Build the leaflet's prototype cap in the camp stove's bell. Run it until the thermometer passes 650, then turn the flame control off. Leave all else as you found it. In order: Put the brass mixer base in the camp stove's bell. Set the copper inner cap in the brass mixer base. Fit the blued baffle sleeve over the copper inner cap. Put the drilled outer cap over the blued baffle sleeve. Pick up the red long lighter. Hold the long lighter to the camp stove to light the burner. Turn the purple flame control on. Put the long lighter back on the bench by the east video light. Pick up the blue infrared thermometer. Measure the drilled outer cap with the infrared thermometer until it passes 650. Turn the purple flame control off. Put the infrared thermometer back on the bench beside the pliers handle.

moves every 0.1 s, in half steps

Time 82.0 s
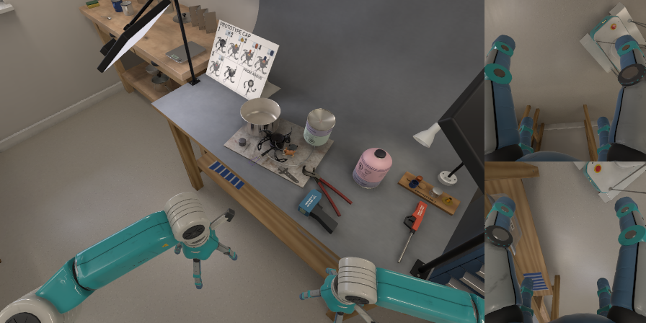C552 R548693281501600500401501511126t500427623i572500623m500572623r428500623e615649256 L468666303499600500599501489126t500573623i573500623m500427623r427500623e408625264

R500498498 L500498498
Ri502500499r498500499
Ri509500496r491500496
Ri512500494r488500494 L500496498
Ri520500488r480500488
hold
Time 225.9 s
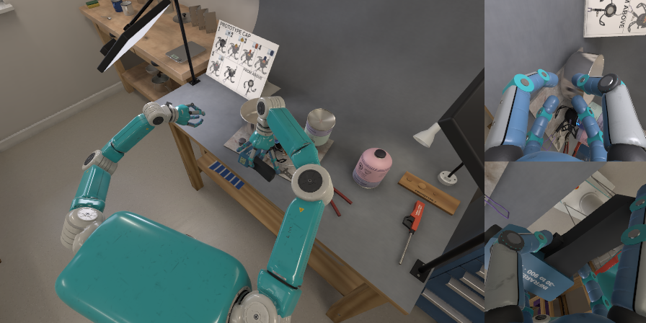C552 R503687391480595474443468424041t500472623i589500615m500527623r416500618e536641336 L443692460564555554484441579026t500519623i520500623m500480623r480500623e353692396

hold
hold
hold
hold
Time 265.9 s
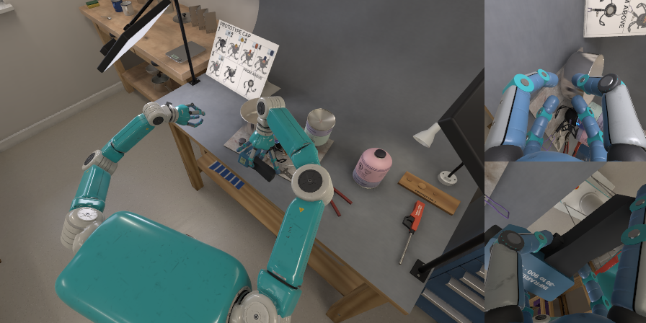C552 R503687391480595474443468424041t500473622i589500615m500527623r416500618e536641336 L443692460564555554484441579026t500519623i520500623m500480623r480500623e353692396

hold
hold
hold
hold
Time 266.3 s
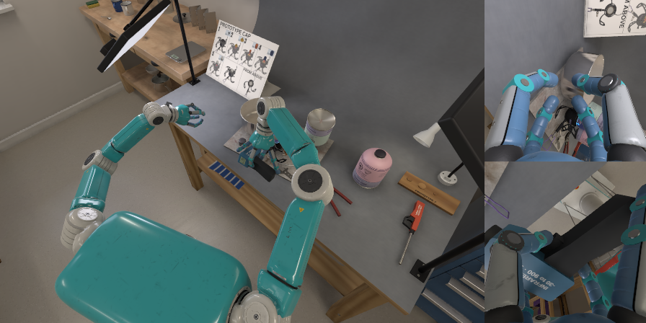C552 R503687391480595474443468424041t500473622i589500615m500527623r416500618e536641336 L443692460564555554484441579026t500519623i520500623m500480623r480500623e353692396

hold
hold
hold
hold
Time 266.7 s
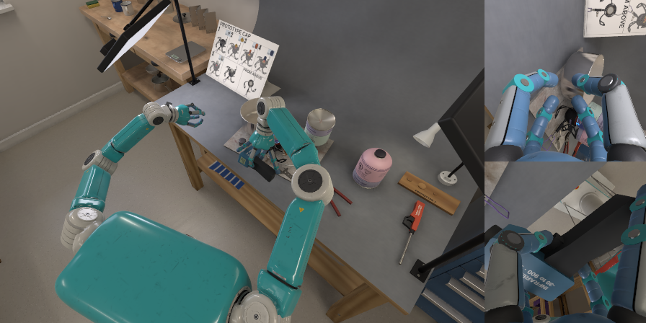C552 R503687391480595474443468424041t500473622i589500615m500527623r416500618e536641336 L443692460564555554484441579026t500519623i520500623m500480623r480500623e353692396

hold
hold
hold
hold
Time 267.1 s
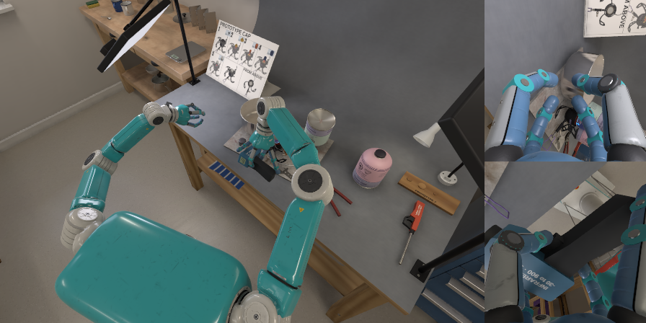C552 R503687391480595474443468424041t500473622i589500615m500527623r416500618e536641336 L443692460564555554484441579026t500519623i520500623m500480623r480500623e353692396

hold
hold
hold
hold
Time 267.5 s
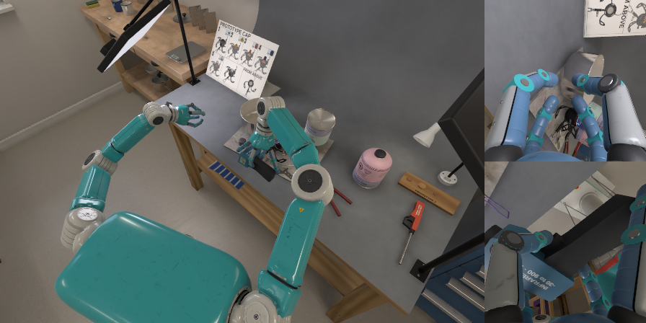C552 R503687391480595474443468424041t500473622i589500615m500527623r416500618e536641336 L443692460564555554484441579026t500519623i520500623m500480623r480500623e353692396

hold
hold
hold
hold
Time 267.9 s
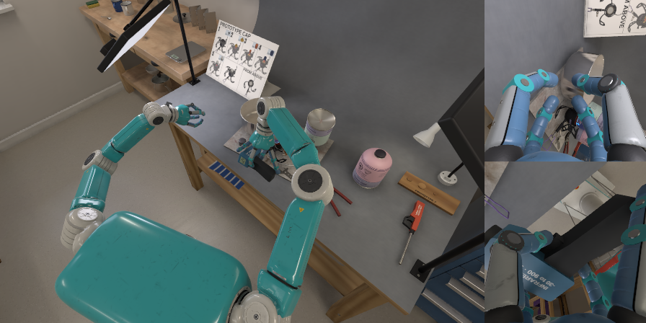C552 R503687391480595474443468424041t500473622i589500615m500527623r416500618e536641336 L443692460564555554484441579026t500519623i520500623m500480623r480500623e353692396

hold
hold
hold
hold
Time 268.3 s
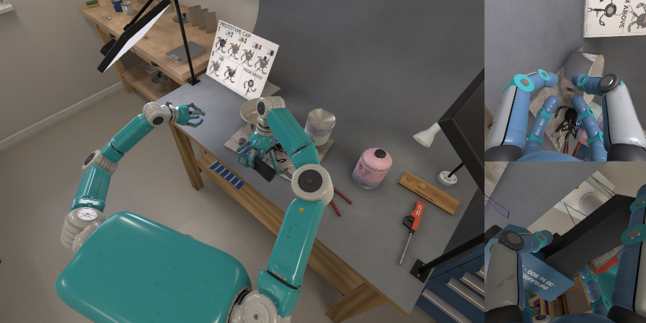C552 R503687391480595474443468424041t500473622i589500615m500527623r416500618e536641336 L443692460564555554484441579026t500519623i520500623m500480623r480500623e353692396

hold
hold
hold
hold
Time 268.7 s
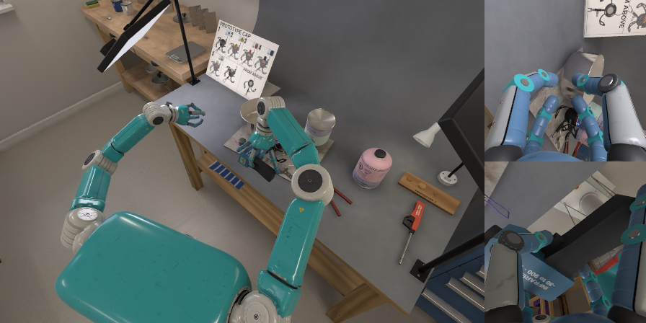C552 R503687391480595474443468424041t500473622i589500615m500527623r416500618e536641336 L443692460564555554484441579026t500519623i520500623m500480623r480500623e353692396

hold
hold
hold
hold
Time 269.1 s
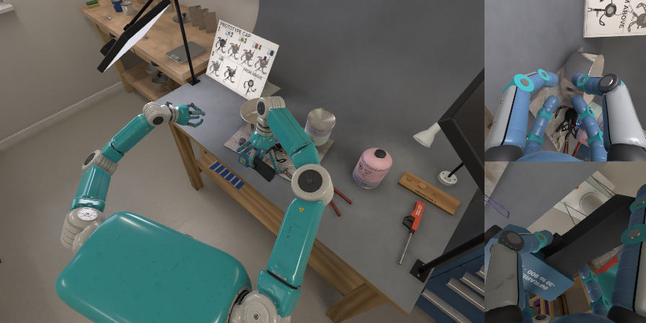C552 R503687391480595474443468424041t500473622i589500615m500527623r416500618e536641336 L443692460564555554484441579026t500519623i520500623m500480623r480500623e353692396

hold
hold
hold
hold
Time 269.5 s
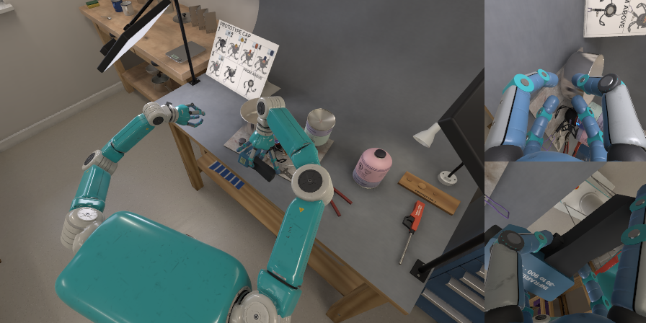C552 R503687391480595474443468424041t500473622i589500615m500527623r416500618e536641336 L443692460564555554484441579026t500519623i520500623m500480623r480500623e353692396

hold
hold
hold
hold
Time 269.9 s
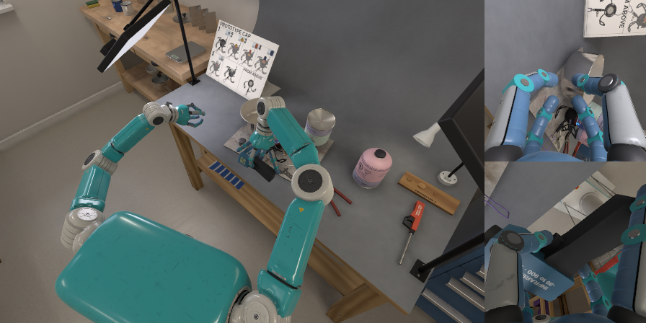C552 R503687391480595474443468424041t500473622i589500615m500527623r416500618e536641336 L443692460564554554484441579026t500519623i520500623m500480623r480500623e353692396

hold
hold
hold
hold
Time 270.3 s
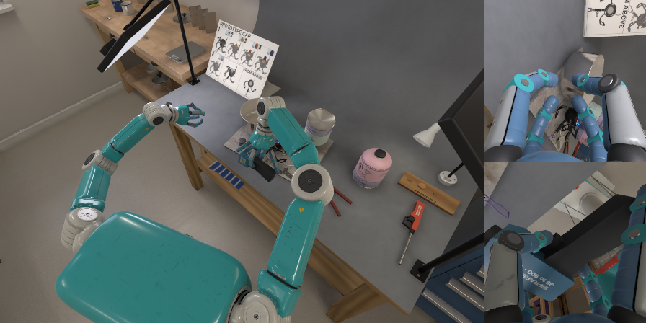C552 R503687391480595474443468424041t500473622i589500615m500527623r416500618e536641336 L443692460564555554484441579026t500519623i520500623m500480623r480500623e353692396

hold
hold
hold
hold
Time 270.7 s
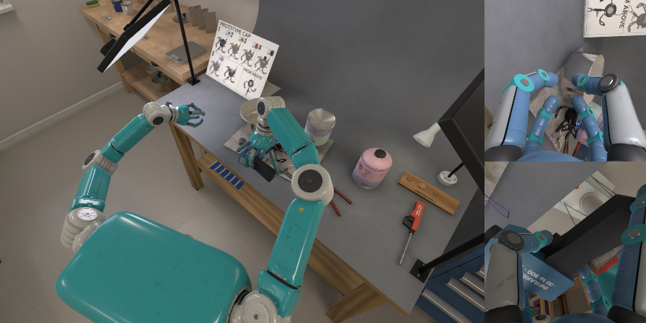C552 R503687391480595474443468424041t500473622i589500615m500527623r416500618e536641336 L443692460564555554484441579026t500519623i520500623m500480623r480500623e353692396

hold
hold
hold
hold
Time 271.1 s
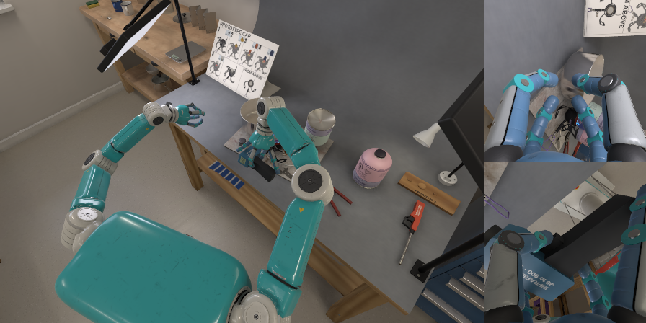C552 R503687391480595474443468424041t500473622i589500615m500527623r416500618e536641336 L443692460564555554484441579026t500519623i520500623m500480623r480500623e353692396

hold
hold
hold
hold
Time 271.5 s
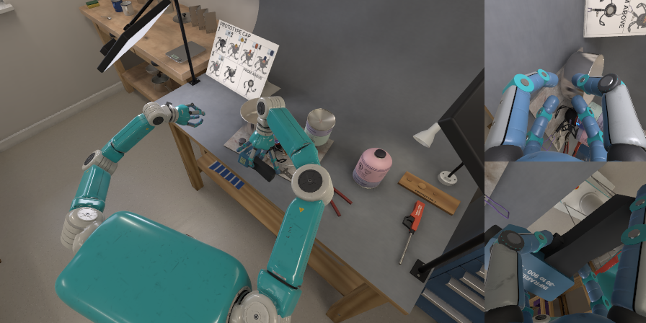C552 R503687391480595474443468424041t500473622i589500615m500527623r416500618e536641336 L443692460564555554484441579026t500519623i520500623m500480623r480500623e353692396

hold
hold
hold
hold
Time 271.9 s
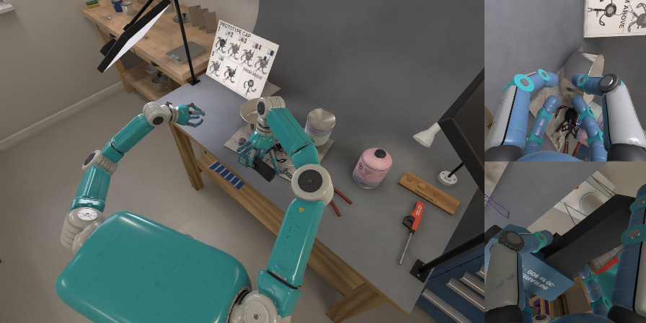C552 R503687391480595474443468424041t500473622i589500615m500527623r416500618e536641336 L443692460564555554484441579026t500519623i520500623m500480623r480500623e353692396

hold
hold
hold
hold
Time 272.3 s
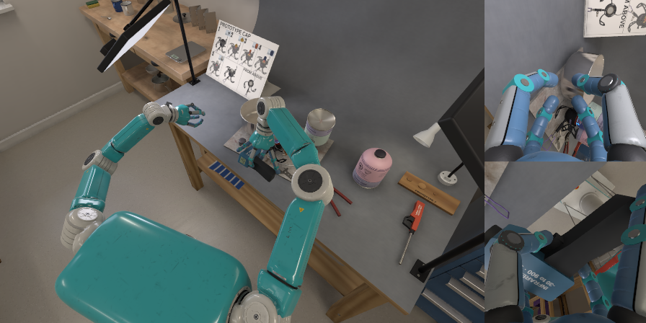C552 R503687391480595474443468424041t500473622i589500615m500527623r416500618e536641336 L443692460564555554484441579026t500519623i520500623m500480623r480500623e353692396

hold
hold
hold
hold
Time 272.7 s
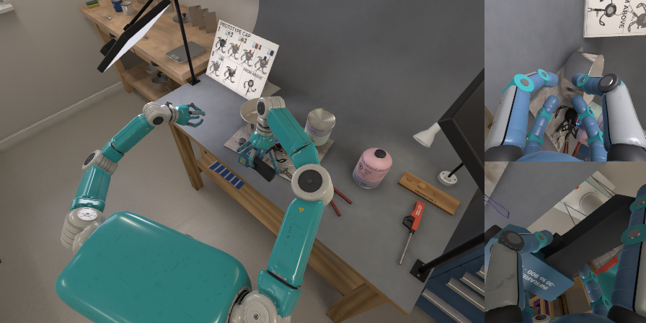C552 R503687391480595474443468424041t500473622i589500615m500527623r416500618e536641336 L443692460564555554484441579026t500519623i520500623m500480623r480500623e353692396

hold
hold
hold
hold
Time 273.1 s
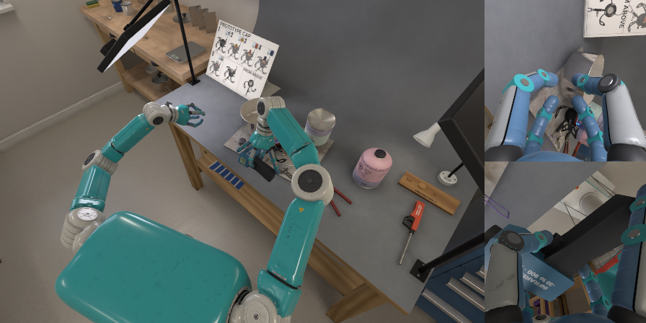C552 R503687391480595474443468424041t500473622i589500615m500527623r416500618e536641336 L443692460564555554484441579026t500519623i520500623m500480623r480500623e353692396

hold
hold
hold
hold
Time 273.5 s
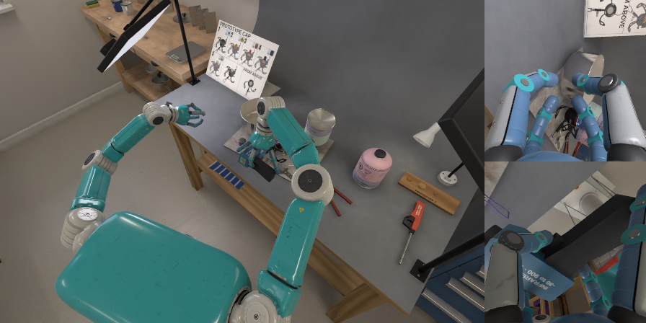C552 R503687391480595474443468424041t500473622i589500615m500527623r416500618e536641336 L443692460564555554484441579026t500519623i520500623m500480623r480500623e353692396

hold
hold
hold
hold
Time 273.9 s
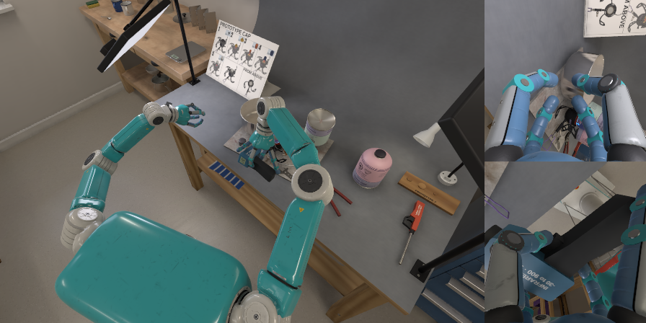C552 R503687391480595474443468424041t500473622i589500615m500527623r416500618e536641336 L443692460564555554484441579026t500519623i520500623m500480623r480500623e353692396

hold
hold
hold
hold
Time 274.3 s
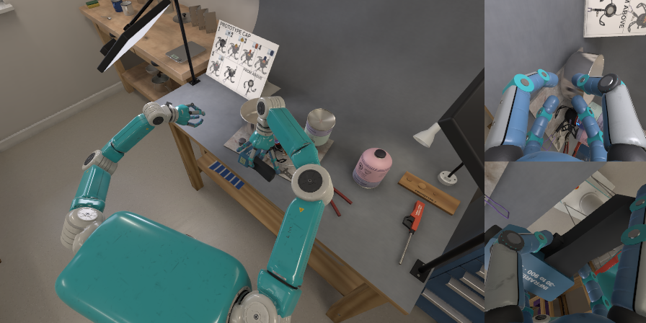C552 R503687391480595474443468424041t500473622i589500615m500527623r416500618e536641336 L443692460564555554484441579026t500519623i520500623m500480623r480500623e353692396

hold
hold
hold
hold
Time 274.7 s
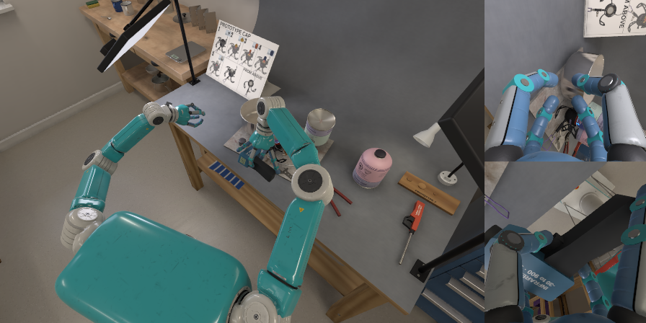C552 R503687391480595474443468424041t500473622i589500615m500527623r416500618e536641336 L443692460564555554484441579026t500519623i520500623m500480623r480500623e353692396

hold
hold
hold
hold
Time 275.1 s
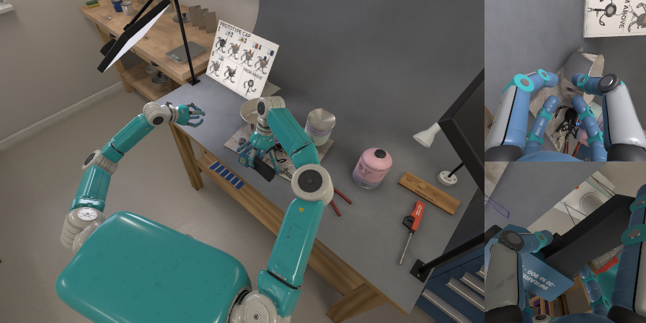C552 R503687391480595474443468424041t500473622i589500615m500527623r416500618e536641336 L443692460564554554484441579026t500519623i520500623m500480623r480500623e353692396

hold
hold
hold
hold
